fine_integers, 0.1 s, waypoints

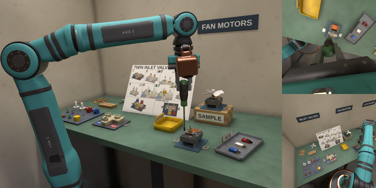R 387 -298 230, -1 0 -100, 58 -82 -1, 31. Camera -300 -704 411, 72 65 -24, 66 -75 -7
38709,-29827,23027,-29889,-9509,80,3101

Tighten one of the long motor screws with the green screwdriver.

38674,-29771,23049,-25931,-17760,-8,2164
